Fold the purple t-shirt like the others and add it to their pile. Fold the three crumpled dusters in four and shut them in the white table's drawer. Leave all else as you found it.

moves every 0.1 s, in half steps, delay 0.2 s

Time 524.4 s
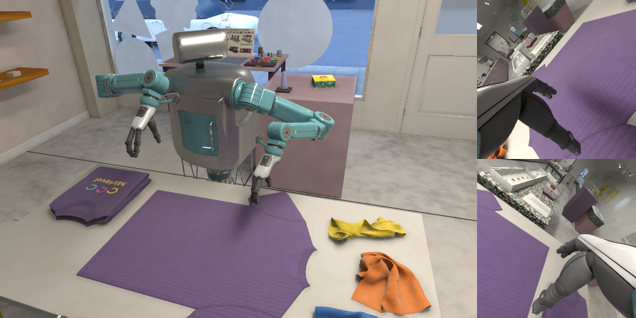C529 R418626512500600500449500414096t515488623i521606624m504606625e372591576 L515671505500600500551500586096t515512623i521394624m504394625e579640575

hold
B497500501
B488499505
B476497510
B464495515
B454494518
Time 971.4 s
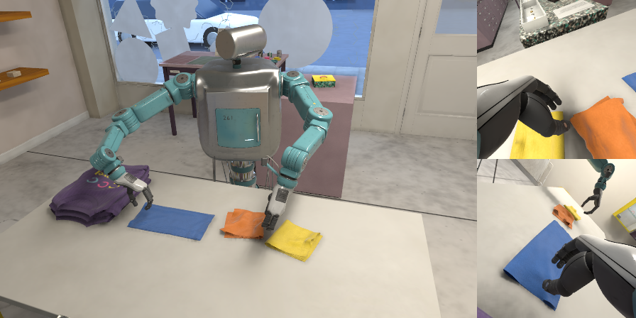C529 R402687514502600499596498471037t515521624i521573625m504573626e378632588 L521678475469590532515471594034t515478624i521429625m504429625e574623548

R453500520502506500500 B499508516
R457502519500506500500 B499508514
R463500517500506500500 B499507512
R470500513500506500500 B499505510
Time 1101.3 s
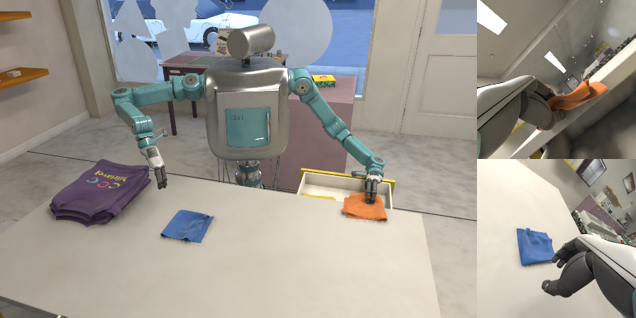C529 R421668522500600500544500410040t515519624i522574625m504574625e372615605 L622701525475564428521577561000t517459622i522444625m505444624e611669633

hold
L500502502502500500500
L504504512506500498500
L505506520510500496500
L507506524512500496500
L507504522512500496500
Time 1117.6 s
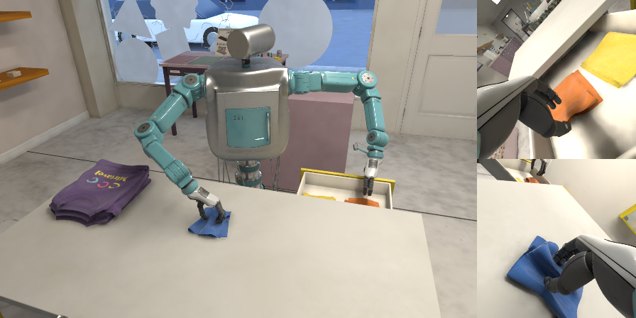C529 R468698504501600500595499470034t516526623i521572624m504578624e405640567 L631710559500600500533500594040t515481624i521426626m504426626e640617637

Rt499499500m500497500
Rt499498500
hold
Rt500498501i500500501
Rt500498501
hold
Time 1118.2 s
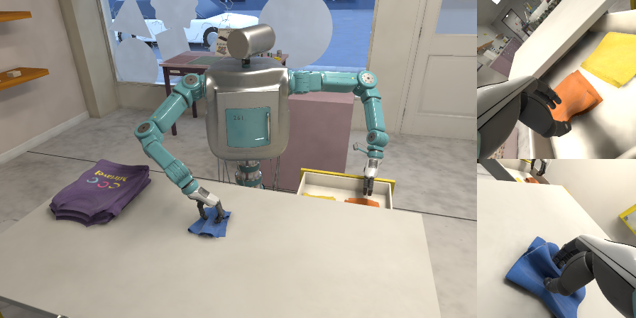C529 R468698504501600500595499470032t515523624i521569625m504571625e405640567 L631710559500600500533500594040t515481624i521426626m504426626e640617637

Rm500498500
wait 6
Rt500496501i500504501m500503501
Rt500486501i500516501m500514501
Rt500478500i500524500m500523500
Rt500478499i500524499m500521500
Rt500482498i500518498m500518499
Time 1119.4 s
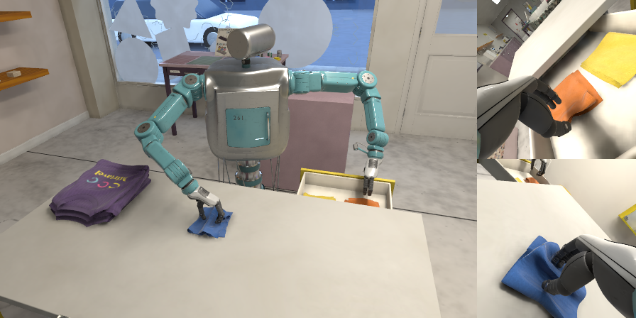C529 R468698504501600500595499470055t515512625i521581626m504582626e405640567 L631710559500600500533500594040t515481624i521426626m504426626e640617637

Rt500488498i500512498m500513499
Rt500490498i500504499m500511499
Ri500498500
Ri500496501
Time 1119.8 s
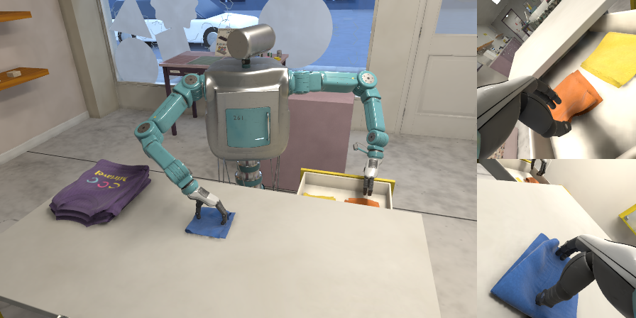C529 R468698504501600500595499470089t515496624i521600624m504600625e405640567 L631710559500600500533500594040t515481624i521426626m504426626e640617637

Rt501498500i500497501m499500500
Ri500498501
Rt500506502i500496501m500499501
Rt500513502i500493501m500496501
Rt500519502i500489501m500494501
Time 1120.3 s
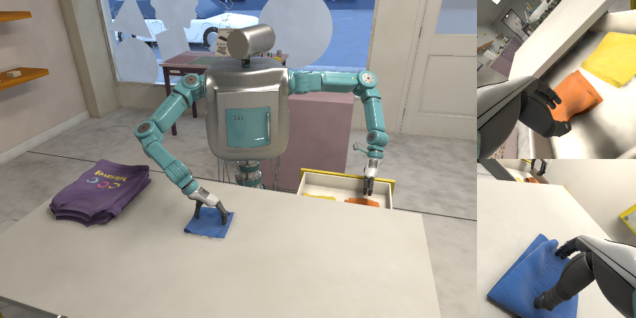C529 R468698504501600500595499470090t515493623i521597625m504601624e405640567 L631710559500600500533500594040t515481624i521426626m504426626e641617637

Rt501525500i500485500m500491500
R500502500t501520499i500488500m500493500
R500492500t500508500i500496500m500497500
R500482500t500495500i500503500m500497500
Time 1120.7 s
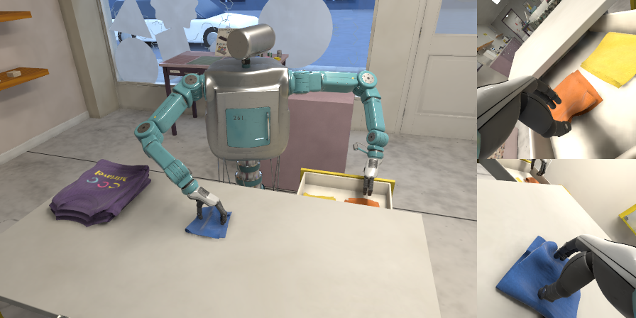C529 R468698504501600500595499470060t515514625i521584626m504593625e405640567 L631710559500600500533500594040t515481624i521426626m504426626e640617637

R500474500t499481500i500512499m500503500
R500472500t500490499i500502499m500493500
R500470500t500491499i500505499m500499500
R500472498t500491499i500507500m500505500
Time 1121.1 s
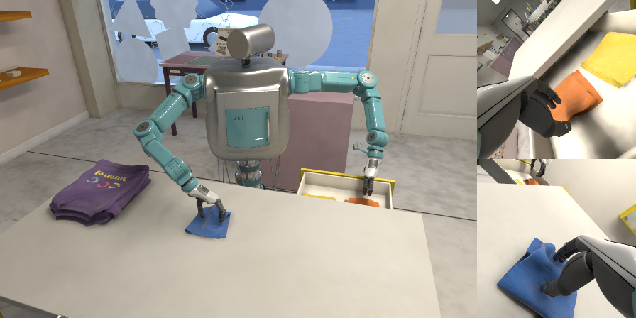C529 R468695504501600500595499470061t515512625i521585626m504591625e404639567 L631710559500600500533500594040t515481624i521426626m504426626e640617637

R500482498t500489500i500511500m500511500
R500494500i500508500
hold
hold
